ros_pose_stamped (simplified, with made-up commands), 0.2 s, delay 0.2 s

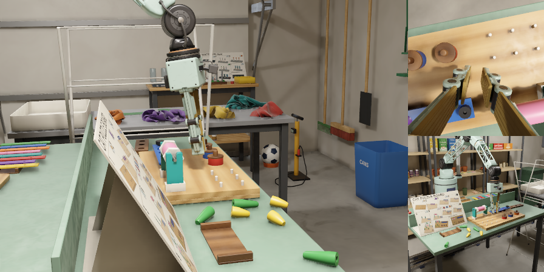R 1013 -63 99, 13 -5 -99, -34 -94 0, 24. Base. Camera 784 -1349 396, 18 96 -20, 98 -19 -2
pose: {position: {x: 1.0126, y: -0.0629, z: 0.0990}, orientation: {x: 0.983, y: -0.170, z: 0.068, w: 0.013}}
gripper: {position: 0.0236}
base: {forward: 0.0000, left: 0.0000, turn_left: 0.000}

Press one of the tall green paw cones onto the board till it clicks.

pose: {position: {x: 1.0126, y: -0.0635, z: 0.0991}, orientation: {x: 0.983, y: -0.170, z: 0.067, w: 0.012}}
base: {forward: -0.0009, left: -0.0942, turn_left: -0.002}
